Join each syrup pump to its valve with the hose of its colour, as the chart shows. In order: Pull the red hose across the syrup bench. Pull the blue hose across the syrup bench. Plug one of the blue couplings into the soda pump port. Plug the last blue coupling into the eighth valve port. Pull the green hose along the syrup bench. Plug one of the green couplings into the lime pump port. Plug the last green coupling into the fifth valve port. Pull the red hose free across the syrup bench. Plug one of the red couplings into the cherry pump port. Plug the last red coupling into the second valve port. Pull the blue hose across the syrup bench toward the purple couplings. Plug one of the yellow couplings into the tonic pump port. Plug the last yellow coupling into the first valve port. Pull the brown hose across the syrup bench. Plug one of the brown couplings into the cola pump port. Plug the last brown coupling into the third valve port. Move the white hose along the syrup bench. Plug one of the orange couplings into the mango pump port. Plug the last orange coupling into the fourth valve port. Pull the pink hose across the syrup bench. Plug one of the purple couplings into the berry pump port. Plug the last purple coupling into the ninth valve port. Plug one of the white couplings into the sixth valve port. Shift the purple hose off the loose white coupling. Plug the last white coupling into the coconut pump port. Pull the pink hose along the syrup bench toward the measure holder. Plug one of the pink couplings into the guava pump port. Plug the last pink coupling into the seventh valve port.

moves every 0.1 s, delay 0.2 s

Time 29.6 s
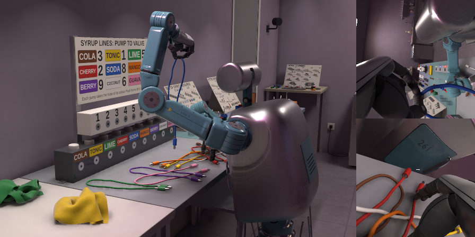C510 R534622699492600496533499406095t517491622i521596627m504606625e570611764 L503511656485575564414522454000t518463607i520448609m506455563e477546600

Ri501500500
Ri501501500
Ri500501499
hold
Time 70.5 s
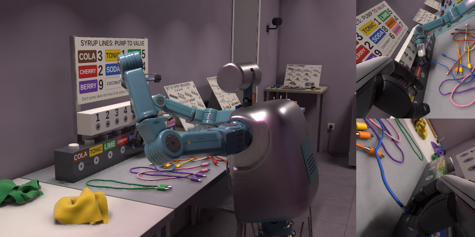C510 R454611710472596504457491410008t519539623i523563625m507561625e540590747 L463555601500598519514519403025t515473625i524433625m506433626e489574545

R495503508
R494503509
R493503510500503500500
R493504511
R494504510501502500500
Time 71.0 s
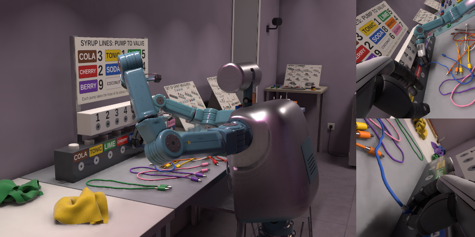C510 R454611711472596504457491410008t520539623i523563625m507561625e540589747 L463555601500598520514519403025t515473625i524433625m506433626e489574545

hold
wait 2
R497504506t499509496i499493498m499493497
R499503504t500499500i500499500m500499500
R500502502i500501500m500501500
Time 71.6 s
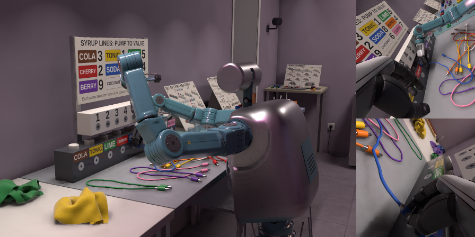C510 R453611711472596504457491410006t520542622i524563625m507562625e540589747 L463555601500598520514519403025t515473625i524433625m506433626e489574545

R502499500t500498500i500501500m500502500
R504492498t500498500i500501500m500502500
R505485496t500497500i500502499m500502499
R505481491t500495501i500503500m500503500
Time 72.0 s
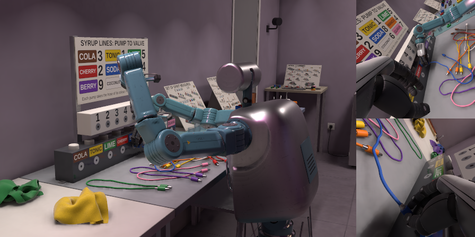C510 R454610711472596505456492411010t520540622i524566626m507564626e540589748 L463555602500598519514519403025t515473625i524433625m506433626e489574545

R504483488500501500500t498492502i500501500m500502500
R502489491t497492502i500499500
Rt497493501
Rt497496501
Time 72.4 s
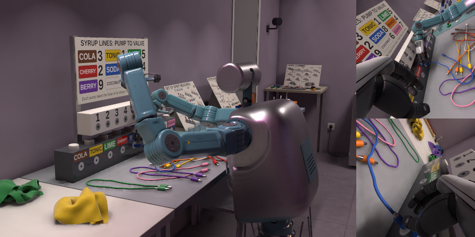C510 R456603707472596505455492411019t519533623i524568625m507567625e540586747 L463555601500598519514519403025t515473625i524433625m506433626e489574545

Rt498497500m499500500
R500502500
R499509502
R499517504
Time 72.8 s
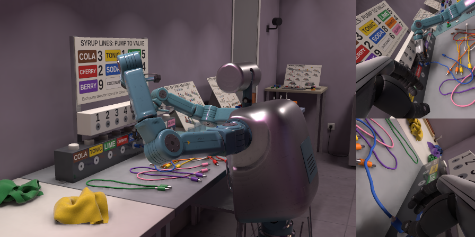C510 R456603707472596505455492411024t515528624i524566625m506567625e540586747 L463555601500598519514519403025t515473625i524433625m506433626e489574545

R499518504
R499515502
R499512500
R499509500
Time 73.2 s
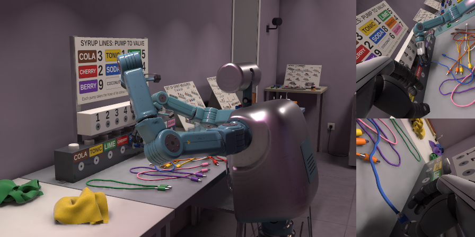C510 R456609709472596505455492411025t515527624i524566625m506567625e541590748 L463555602500598519514519403025t515473625i524433625m506433626e489574545

R499505500
hold
hold
hold
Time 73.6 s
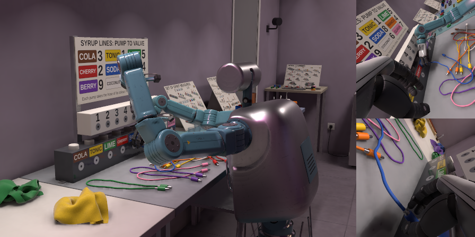C510 R455612709472596505455492411025t515527624i524566625m506567625e541591748 L463555601500598519514519403025t515473625i524433625m506433626e489574545

Rt500504500i500496500m500495500
hold
Rt500504500i500496500m500495500
Rt500503500i500495500m500495500
Rt500503500m500495500
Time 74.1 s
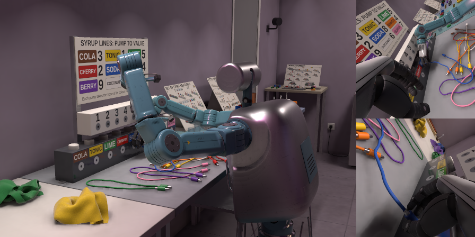C510 R455612709472596505455492411017t515531624i524563625m506562625e541591748 L463555601500598519514519403025t515473625i524433625m506433626e489574545

Rt500503500i500495500m500497500
Rt500504499i499498499m500497498
Rt501515495i498494497m500493496
Rt503525490i498489495m499488494
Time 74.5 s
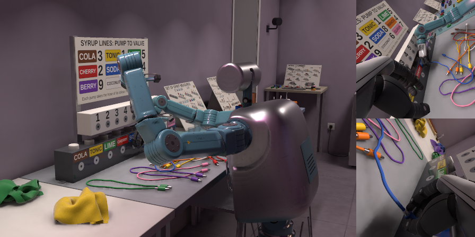C510 R455612708472596505455492411013t515532625i524559626m506559626e541591748 L463555601500598519514519403025t515473625i524433625m506433626e489574545

Rt503527489i498487495m499487494
Rm499486493
hold
hold
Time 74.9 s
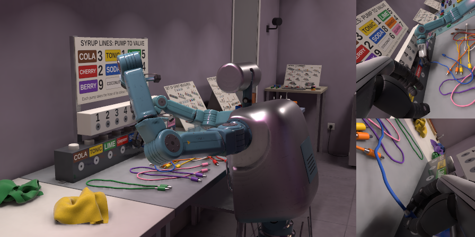C510 R455612708472596505455492411010t515534624i524559625m506559625e541591748 L463555601500598519514519403025t515473625i524433625m506433626e489574545

R500501502500499500500
R499501503
R498501503
R496501504
R495501506
R495502507500501501500
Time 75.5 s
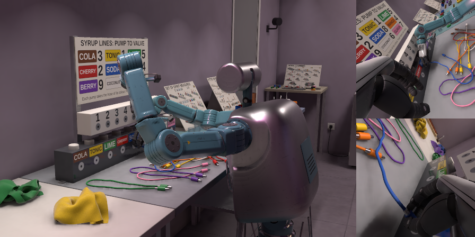C510 R455612709472596505456491411010t516534624i524559625m506559625e541591747 L463555601500598519514519403025t515473625i524433625m506433626e489574545

hold
hold
Rt500524490i497486495m499487494
hold
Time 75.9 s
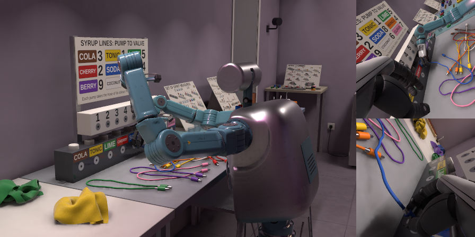C510 R455612709471596504456491410010t517535624i524560625m505559625e541591747 L463555601500598519514519403025t515473625i524433625m506433626e489574545

hold
R495501507
R495501508501501500500
R494502510
R494502510t498524490
R494502510t501524490
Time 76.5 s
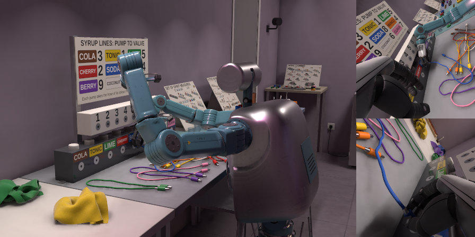C510 R454612709472596504457491410010t518535623i524560625m505559625e540591747 L463555601500598520515519403025t515473625i524433625m506433626e489574545

hold
hold
hold
hold
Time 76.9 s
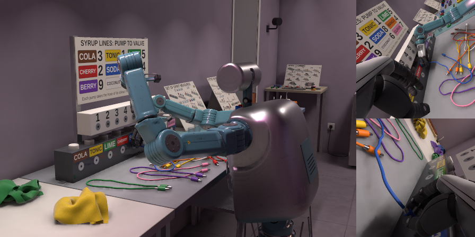C510 R454612710471596504457491410010t518536623i524560626m505560625e540590747 L463555601500598519514519403025t515473625i524433625m506433626e489574545

R498502505t500521491i498487495
R499501503t500510497i499494498m500494498
R500501501t500499500i500501500m500501500e502497503
R502499499
R505491498500500500500t500499500i500502500m500501500
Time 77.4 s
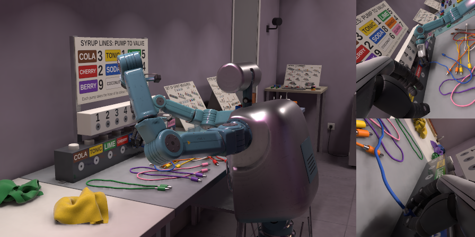C510 R454612710471596505456491410011t518535624i524561626m505560626e540590747 L463555601500598519514519403025t515473625i524433625m506433626e489574545

R509482495500500500500t500498500i500502500m500501500
R516476491500504499500t500496500i500503500m500504500
R521478488499509497500t499495501i500504500m500505500
R521488488498516495500t498496501m501503500
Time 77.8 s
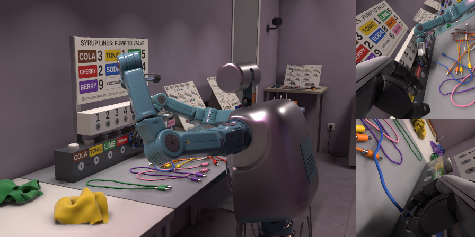C510 R457607709471596505455492411015t518533624i524563626m505562626e542587749 L463555602500598519514519403025t515473625i524433625m506433626e489574545

R519499488497522493500t498497501
R516505489495526492500
R514506490495526493500t499499500
R512505492495523494500
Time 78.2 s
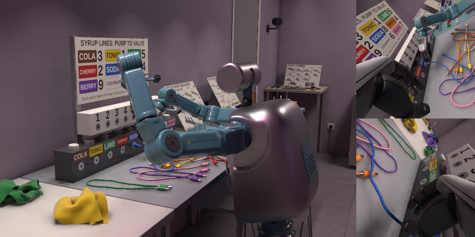C510 R466603704481598509433493426024t516528625i524567626m506566626e545587753 L463555602500598519514519403025t515473625i524433625m506433626e489574545

R509503493495519495500
R505501496497512497500
hold
hold
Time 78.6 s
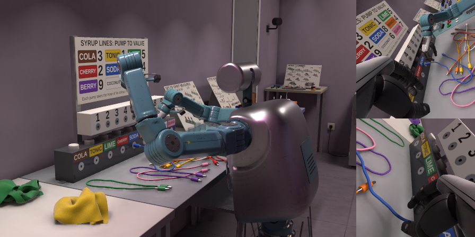C510 R471605700491599506413495451024t515527625i524567626m506566626e545587753 L463555601500598519514519403025t515473625i524433625m506433626e489574545

hold
B500495500
B499483501
B498470502
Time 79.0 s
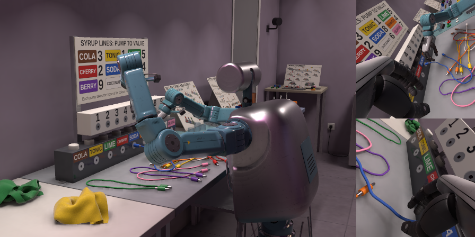C510 R471605700492599506412495452024t515527625i524567626m506566626e545587754 L463555602500598519514519403025t515473625i524433625m506433626e490574546

B498463502
B498467501
B499482501
hold
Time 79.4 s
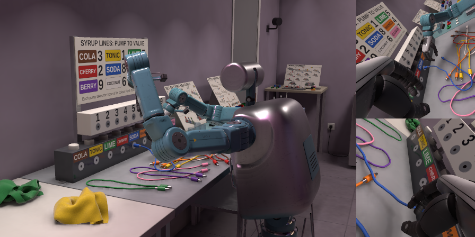C510 R477605711491599506412495452024t515527625i524567626m506566626e552587766 L470555613500598519515519403025t515473625i524433625m506433626e497574557

hold
hold
hold
hold
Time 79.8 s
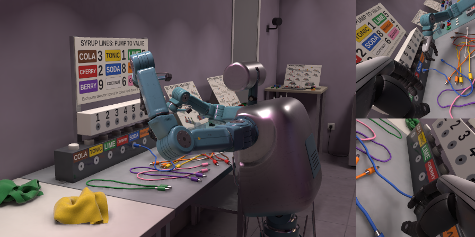C510 R478605713491599506413495452024t515527625i524567626m506566626e552587766 L471555614500598519515519403025t515473625i524433625m506433626e498574558

hold
R503500499499505499500
R506500497498509498500
R507500495497512498500
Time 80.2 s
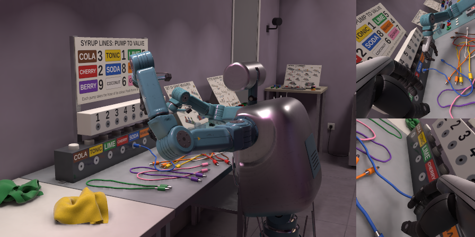C510 R478605713492599506412496452024t515527625i524567626m506566626e552587766 L471555614500598519515519403025t515473625i524433625m506433626e498574558

R509501494496515498500
R510502495495516498500
R510503495495515497500
R508506496496513498500
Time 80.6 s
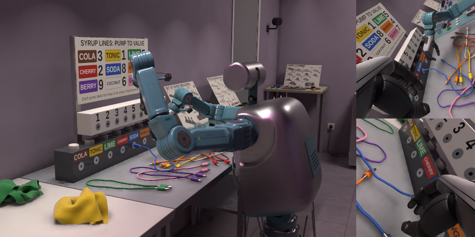C510 R482605711495600502404496471024t515527625i524567626m506566626e552587766 L471555614500598519515519403025t515473625i524433625m506433626e498574558

R506508497497511498500
R503506499498507499500
hold
hold
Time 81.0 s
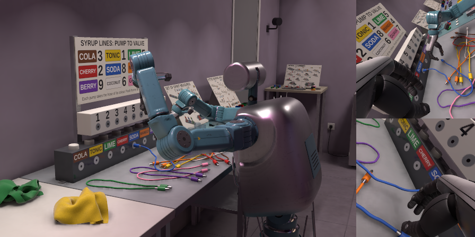C510 R485607709498600497401498489024t515527625i524567626m506566626e552589766 L471555614500598519515519403025t515473625i524433625m506433626e498574558

R500500500
R500499500
R500495500
R500492500
R500498500
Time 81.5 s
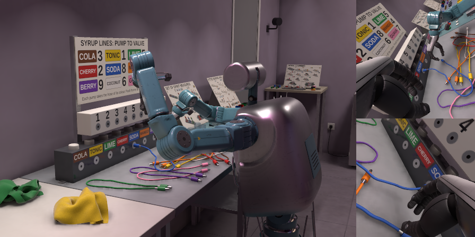C510 R485607709498600497401498490024t515527625i524567626m506566626e552589766 L471555614500598519515519403025t515473625i524433625m506433626e498574558

R500506500501499500500
R500507500
R500503500500500500500
hold
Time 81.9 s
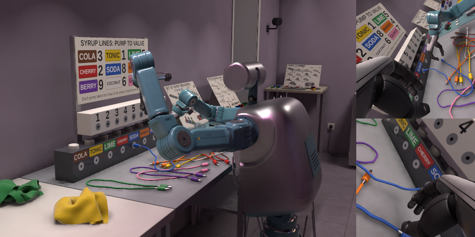C510 R485608709498600497401498489024t515527625i524567626m506566626e552589766 L471555614500598519515519403025t515473625i524433625m506433626e498574558

hold
R500496509501498500500
R499494517502495500500
R498499519502494500500
R498506517503495500500
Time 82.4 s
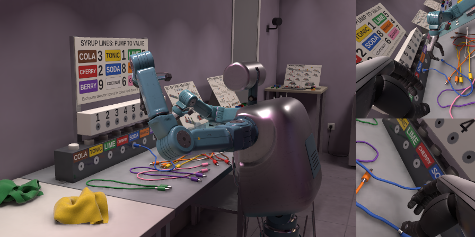C510 R485607712498600498401498487024t515527625i524567626m506566626e554588768 L471555614500598519515519403025t515473625i524433625m506433626e498574558

R499507510
hold
hold
hold
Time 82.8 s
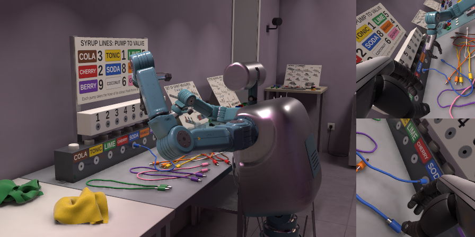C510 R485608717498600501402499481024t515527625i524567626m506566626e556589770 L471555614500598519515519403025t515473625i524433625m506433626e498574558

hold
R500515500500499500500
R500529500
R500533500
R500526500e507512503
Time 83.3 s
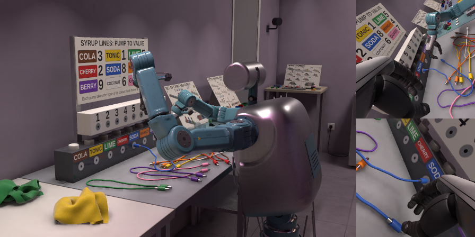C510 R485613717499600501402499480024t515527625i524567626m506566626e557593770 L471555614500598519515519403025t515473625i524433625m506433626e498574558

R500518500500500501500
R500511500
R500506500
hold
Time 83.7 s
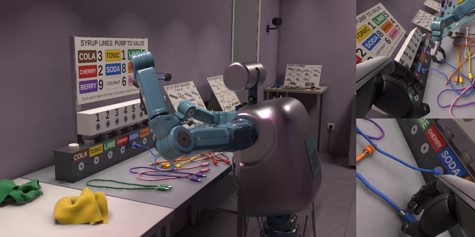C510 R485622717498600501402498480024t515527625i524567626m506566626e559597771 L471555614500598519515519403025t515473625i524433625m506433626e498574558

R500500500
hold
Rt500504500i499496500m500496500
Rt500506500i499493500m500494500
Rm500494500
Rt500505500i500493500m500494500
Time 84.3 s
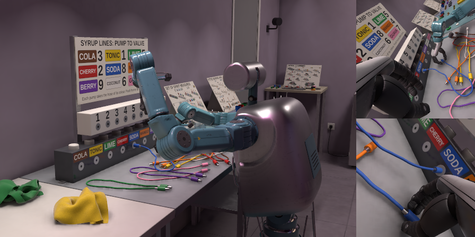C510 R485623717498600501402498480021t515529625i524565626m506564626e559597771 L471555614500598519515519403025t515473625i524433625m506433626e498574558

Rt500501499i500493499m500498499
Rt500506498i500496499m500497498
Rt501518494i499493497m500492496
Rt503528489i498490495m499488494
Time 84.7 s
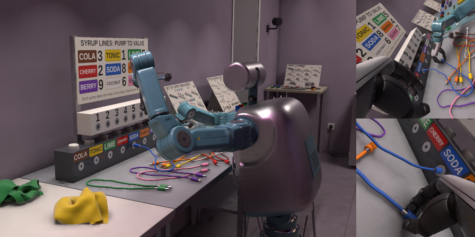C510 R485623717498600501402498480013t515531625i524558626m506559626e559597771 L471555614500598519515519403025t515473625i524433625m506433626e498574558

Rt504529488i497487495m499487494
Ri497486494
Rm500486494
hold
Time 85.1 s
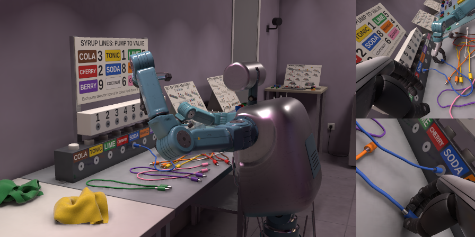C510 R485623717498600501402498480010t515534624i524559626m506559625e559597771 L471555614500598519515519403025t515473625i524433625m506433626e498574558

hold
R500483503500497501500
R501467506499493503500
R502461513499488505500
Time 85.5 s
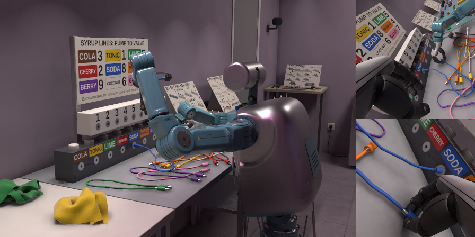C510 R485623717498600501402498480010t516534624i524558625m508559625e559596771 L471555614500598519515519403025t515473625i524433625m506433626e498574558

R502464520499485507500
R501467523498483508500
R500471522497483508500
R500473521497483508500
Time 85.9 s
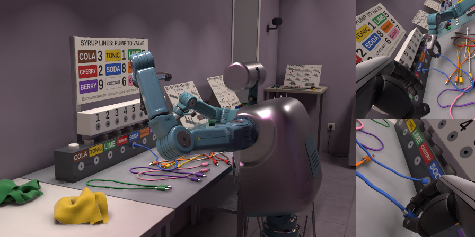C510 R485607724489599498408489462010t516534624i524558625m508559625e564591776 L471555614500598519515519403025t515473625i524433625m506433626e498574558

R500473521497483507500
R500473521496483507500
R500473520496483507500
R502473519496483506500
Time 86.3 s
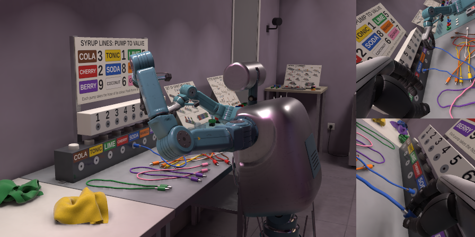C510 R485595732480597490422477441010t516534624i524558625m508559625e568590779 L471555614500598519515519403025t515473625i524433625m506433626e498574558

R502472519495483506500
R502472520495483506500
R500473521495484505500
R495478519495486504500
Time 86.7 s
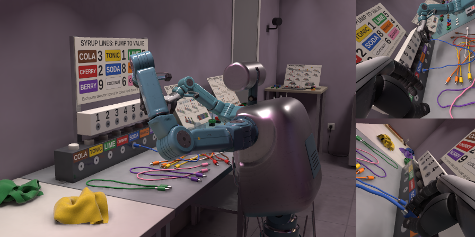C510 R485583740475594476442466426010t516534624i524558625m508559625e566586778 L471555614500598519515519403025t515473625i524433625m506433626e498574558

R491485516496489503500
R493493510498494502500
hold
hold
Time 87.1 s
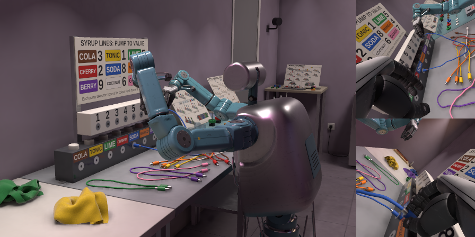C510 R483574747475590465459457419010t516534624i524558625m508559625e559580774 L471555614500598519515519403025t515473625i524433625m506433626e498574558

hold
R499507506
R498513512501500501500
R495511512
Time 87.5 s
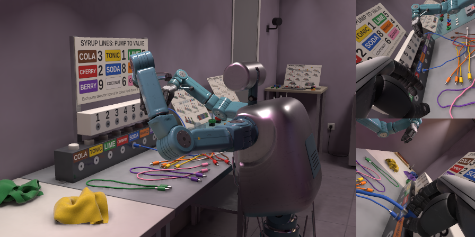C510 R482574748474590465459457419010t516534624i524558625m508559625e559580774 L471555614500598519515519403025t515473625i524433625m506433626e498574558

R493505507
R494501503
R495500503
R495500503
